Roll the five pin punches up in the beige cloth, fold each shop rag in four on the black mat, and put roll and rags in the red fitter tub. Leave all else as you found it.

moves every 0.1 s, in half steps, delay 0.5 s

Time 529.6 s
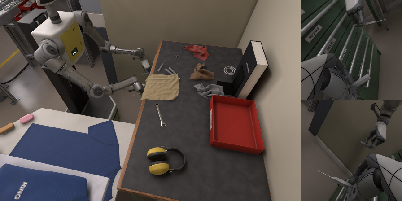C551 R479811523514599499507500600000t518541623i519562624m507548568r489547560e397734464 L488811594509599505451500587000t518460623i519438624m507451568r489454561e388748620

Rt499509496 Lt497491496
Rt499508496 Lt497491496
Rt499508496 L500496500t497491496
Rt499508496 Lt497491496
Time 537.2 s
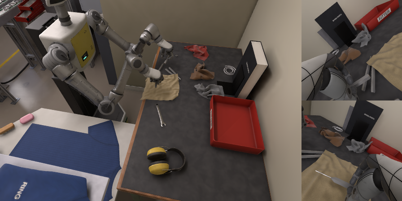C551 R509706454508598518598495482000t518541623i519562623m507548568r489547560e427720418 L530702510509600497406509534000t518460622i519438624m507451568r489454561e460719559

R501534502t497509496 Lt497491496
R498528501502500499500t497509496 Lt497491496
R496522500t497509496 Lt497491496
R497516499t497509496 Lt497491496
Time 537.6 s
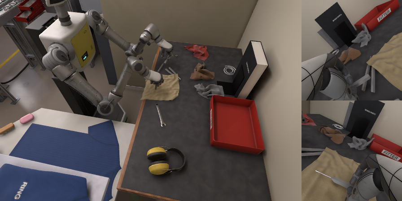C551 R509712455506597522598499480000t518541623i519562623m507548568r489547560e424723419 L530702510509600497406509534000t518460622i519438624m507451568r489454561e460719559

R498510501t497509496 Lt497491496
R498504501t497509496 Lt497491496
Rt497509496 Lt497491496
Rt497509496 Lt497491496
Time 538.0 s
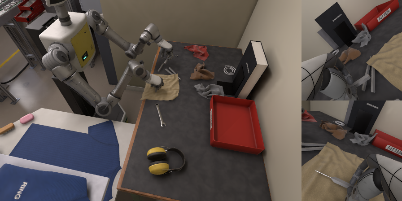C551 R509719455505597524598500481000t518541623i519562623m507548568r489547560e420726419 L530702510509600497406509534000t518460622i519438624m507451568r489454561e460719559

Rt497509496 Lt497491496
Rt497509496 Lt497491496
Rt497508496i501493497 Lt497491496
R497498499t499504499i501497499 Lt497491496
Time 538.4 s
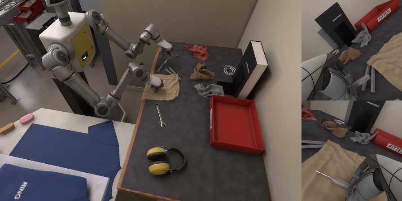C551 R509720455505597524598500480000t518541623i519562623m507548568r489547560e419727419 L530702510509600497406509534000t518460622i519438624m507451568r489454561e460719559

Rt500500501i500501500 Lt497491496
Rt500499500 Lt497491496
Lt497491496
Rt500498499i500501500 Lt497491496
Rt500498500i500502500 Lt497491496
Rt499494500i499505500m500500501r500499501 Lt497491496
Ri499504500m500499506r500498505 Lt497491496
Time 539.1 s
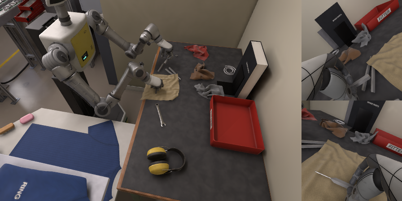C551 R509720455505597524598500480000t518540623i519563624m507548568r489547560e419727419 L530702510509600497406509534000t518460622i519438624m507451568r489454561e460719559

Rm500498508r500497507 Lt497491496
Rm500498508r500498508 Lt497491496
Rm500500506r500499506 Lt497491496
Rm500500502r500500504 Lt497491496
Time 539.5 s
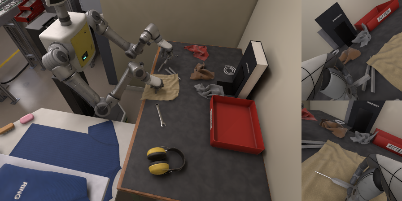C551 R509720455505597524598500480003t518538623i519565624m507548568r489547560e419727419 L530702510509600497406509534000t518460622i519438624m507451568r489454561e460719559

Rm500500502 Lt497491496
Rm499501502r500500501 Lt497491496
Lt497491496
R498494501 Lt497491496
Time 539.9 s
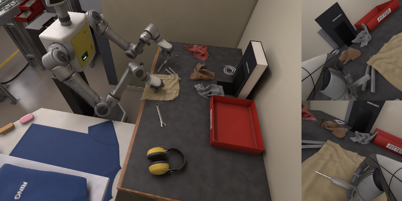C551 R509720455505597524598500480007t517534623i518568624m507546577r489544569e419727419 L530702510509600497406509534000t518460622i519438624m507451568r489454561e460719559

R498486501m500500501 Lt497491496
R498474501 Lt497491496
R497466499 Lt497491496
R495458494 Lt497491496
R492452482499500498500 Lt497491496
R489454470499498494500 L496498495t497491496
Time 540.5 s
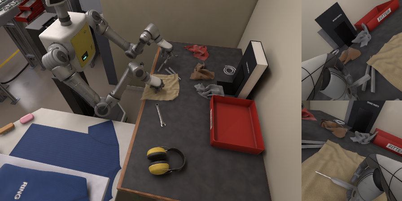C551 R509720455505597524598500480008t517534623i518569624m506547580r489544571e420726419 L530702510509600497406509534000t518460622i519438624m507451568r489454561e460719559

R485462458499498489500 L492498488t497491496
R483470453499496487500 L490498478t497491496
R484472450497496488500 L489498470500498500500t497491496
R482476451497496488500 L485500463499498503500t497491496e505494482
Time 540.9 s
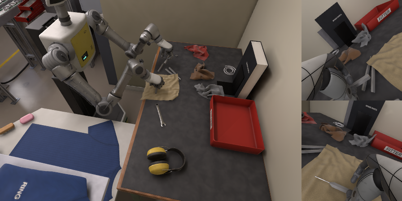C551 R509712454505597524598499480008t517534623i518569624m507547580r489544571e424723418 L530702510509600497406509534000t518460622i519438624m507451568r489454561e460719559

R481478449499498487500 L484502455498496505500t497491496e511488491
R481480449499498489500 L483502453498496505500t497491496e516484497
R479484448498500490500 L482502451497496503500t497491496e516484497
R479488448498502490500 L482504451497496503500t497491496e511488486
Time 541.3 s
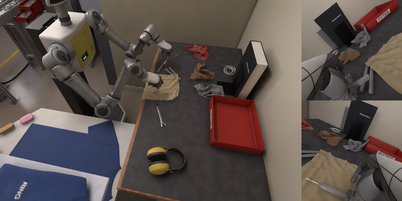C551 R506704444514596522598490483008t517534623i518569624m507547580r489544571e421723412 L528702506509600497406509534000t518460622i519438624m507451568r489454561e460719556

R477492449499502489500 L482504451497494503500t497491496e509488481
R476494447500502491500 L482504451497496503500t497491496e513484485
R476494447498502492500 L482504451497496503500t497491496e516482491
R477494449498502492500 L483506453497496503500t497491496e516480493
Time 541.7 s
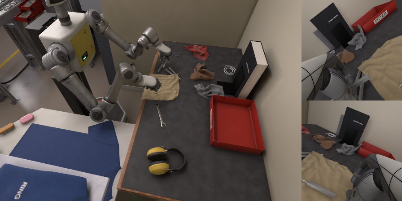C551 R503700434520595522597483484008t517534623i518569624m507547580r489544571e414723404 L525703497506600496405507531000t518460622i519438624m507451568r489454561e462717555

R477494449498502490500 L483508453497496503500t497491496e516480493
R477494454498502492500 L483510453497496503500t497491496e516480493
R481496463499502494500 L483510453496498502500t497491496e510486484
R487496471499502494500 L486510454495498502500t497491496e506488480
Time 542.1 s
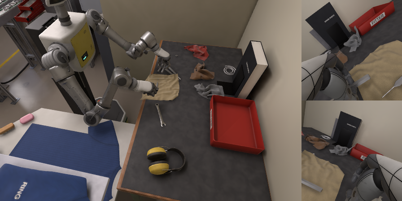C551 R499698422528594521595475483008t517534623i518569624m507547580r489544571e406725399 L522704485503600495404505528000t518460622i519438624m507451568r489454561e465714552

R490496478 L485510452t497491496e510484482
R492496488499502498500 L483510453497496503500t497491496e515478484
L484510455t497491496e516476486
L485508458496498502500t497491496e517476488
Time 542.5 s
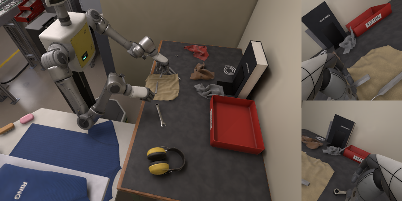C551 R494698411534592519594469482008t517534623i518569624m507547580r489544571e398726395 L518707474501600494403503524000t518460622i519438624m507451568r489454561e468710549

L487508466496498502500t497491496e516476493
L490506474t497491496e515478495
L494502481498498501500t497491496e512480497
L493500490t497491496e507488497
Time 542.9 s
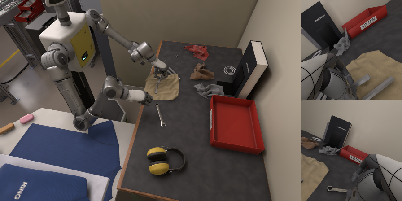C551 R493697406536591519593467481008t517534623i518569624m507547580r489544571e395727394 L515710463499600492402501522000t518460622i519438624m507451568r489454561e471706546

Lt497491496e502496499
Lt497491496
Lt497491496
Lt497491496
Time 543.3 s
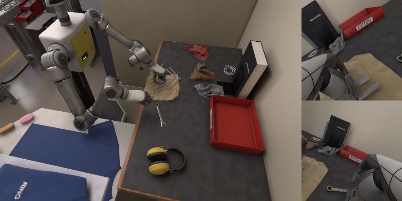C551 R493697406536591519592467481008t517534623i518569624m507547580r489544571e395727394 L513712456498600491402500521000t518460622i519438624m507451568r489454561e474701544

Lt497491496
Lt497491496
R497498503 Lt497491496
L498496505t497491496
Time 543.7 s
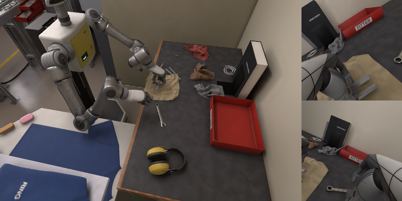C551 R493697406536591519592467481008t517534623i518569624m507547580r489544571e395727394 L512712455498599490402500520000t518460622i519438624m507451568r489454561e474701544

Lt497491496
Lt497491496
Lt497491496
L498498501t497491496
L498502501500498500500t497491496
L498506501502498499500t497491496
L498508501504496498500t497491496
L498508501504496498500t497491496
L496508502504496500500t497491496
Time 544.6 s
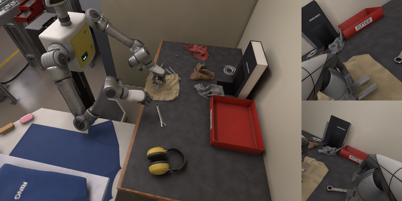C551 R493697407536591519592467481008t517534623i518569624m507547580r489544571e395727394 L512712455498599490402500520000t518460622i519438624m507451568r489454561e474701544

L497508503506496499500t497491496
L498508501t497491496e505492498
L498508501504498498500t497491496e507488501
L499508503504496498500t497491496e506490499
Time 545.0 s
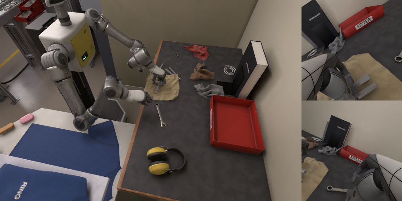C551 R493697407536591519592467481008t517534623i518569624m507547580r489544571e395727394 L512714455499600492402500518000t518460622i519438624m507451568r489454561e473701543

L499508503504496500500t497491497e506488499
L498508501t497491497e508488498
L496502502502498499500t497491496e506490499
Lt497491496e502496499
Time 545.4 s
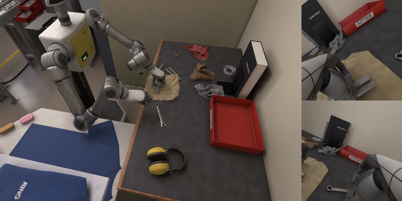C551 R493697407536591519592467481008t517534623i518569624m507547580r489544571e395727394 L512716455499600495401500516000t518460622i519438624m507451568r489454561e474700542

Lt497491496
Lt497491496
L498498501t498494498i501506498
Lt499498499i500502499
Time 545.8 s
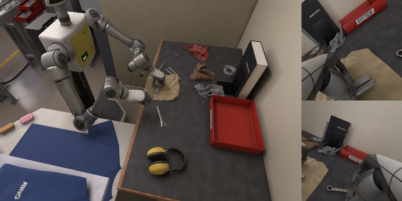C551 R493697407536591519593467481008t517534623i518569624m507547580r489544571e395727394 L512718455500600498401500513000t518460623i519438624m507451568r489454561e475698542

L499498503t500501500i500499500
hold
Lt500501500i500499500
Lt500502500i500498500
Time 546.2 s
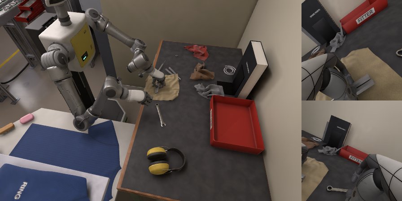C551 R493697407536591519592467481008t517534623i518569624m507547580r489544571e395727394 L512718455500600498401500513000t518460623i519438624m507451568r489454561e475698542

Lt499505500i499495500m500501503r500501503
Lt499505500m500502507r500501505
Lt499505500m500502508r500501506
Lm500501508r500501506
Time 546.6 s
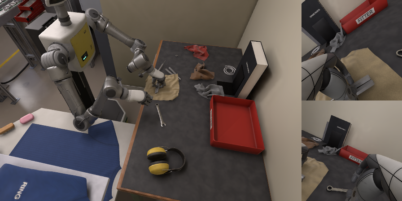C551 R493697407536591519592467481008t517534623i518569624m507547580r489544571e395727394 L512718455500600498401500513000t518461623i519437624m507451568r489454561e475698542

Lr500501505
Lr500501504
Lm499499502
hold
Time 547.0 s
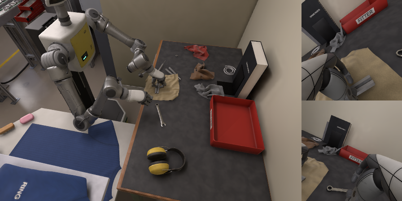C551 R493697407536591519592467481008t517534623i518569624m507547580r489544571e395727394 L512718455500600498401500513006t517465622i518433624m507453573r489455564e475698542

hold
L498488501m500500501
L499478503
L497466503
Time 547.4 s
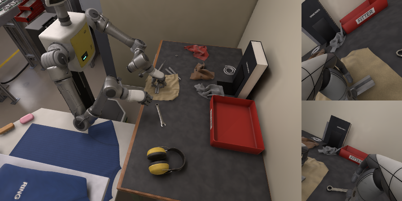C551 R493697407536591519592467481008t517534623i518569624m507547580r489544571e395727394 L512718455500600498401500513008t517467622i518432624m507453579r489456571e475698542

L498458510t500499500
L502460528502504499500
L505468548503508501500t500501500i500499500
L507480563503508501500t500503500i500498500
L507490567504508498500e510498559
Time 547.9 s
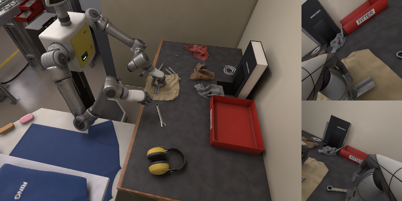C551 R493697407536591519592467481008t517534623i518569624m507547580r489544571e395727394 L512716455500600498401500513008t517467622i518432624m507453580r489456571e476696542

L507494569504510498500
L507496567504510500500
R499496503 L507494567504510500500
L507494569504508500500
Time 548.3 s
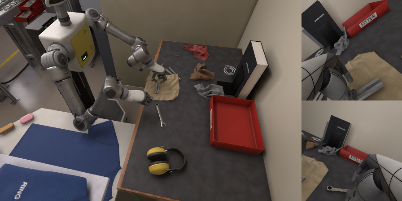C551 R493697407536591519592467481008t517534623i518569624m507547580r489544571e395727394 L513708462500600499401500517009t517467622i518431624m507453580r489456571e478695549

L507496569504508500500
L507496569504510500500
L507494569504510500500e494490564
L508494565504508498500e492488565
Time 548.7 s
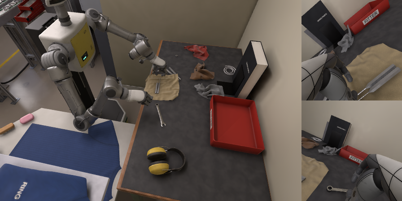C551 R493697407536591519592467481008t517534623i518569624m507547580r489544571e395727394 L515707476501600502403501524012t516469622i518430624m507453580r489456571e479695563

L507496558504508498500
L505496548504506500500
L501496537503504501500
L501498526502504499500
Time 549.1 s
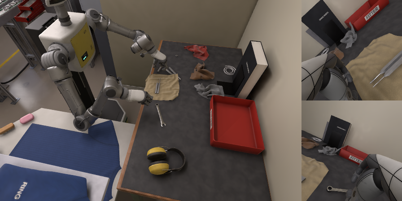C551 R493697407536591519592467481008t517534623i518569624m507547580r489544571e395727394 L517706491502600505405500531012t516469622i518430624m507453580r489456571e477694577

L500498513
hold
hold
hold
